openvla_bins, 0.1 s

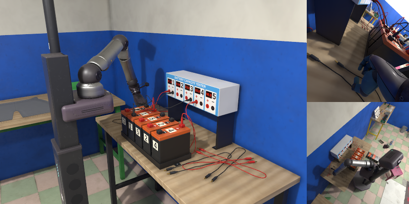R -67 73 1753, 10 93 35, 45 27 -85, 11, tips 18 28 107, 18 66 108, 7 43 74, -10 41 66, -22 39 60. Base. Camera 1502, -2 -95 -32

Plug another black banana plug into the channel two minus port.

132 129 128 128 131 129 30 128 128 128 128 128 128 128 128 128 128 128 128 128 128 128 128 128 128
